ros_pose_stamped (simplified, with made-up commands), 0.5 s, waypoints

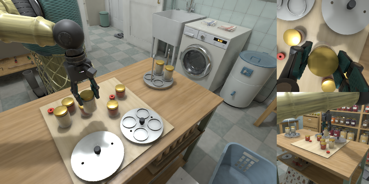R 769 -374 166, 10 -3 -99, -32 -95 0, 54. Base. Camera 1171 -624 565, -41 64 -65, 82 57 3
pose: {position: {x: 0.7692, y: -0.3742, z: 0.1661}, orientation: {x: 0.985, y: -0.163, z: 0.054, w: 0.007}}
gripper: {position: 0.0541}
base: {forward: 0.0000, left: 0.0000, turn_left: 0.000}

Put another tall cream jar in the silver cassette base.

pose: {position: {x: 0.7803, y: -0.1951, z: 0.2429}, orientation: {x: 0.991, y: -0.122, z: 0.053, w: 0.007}}
gripper: {position: 0.0453}
base: {forward: 0.0001, left: 0.0000, turn_left: 0.000}
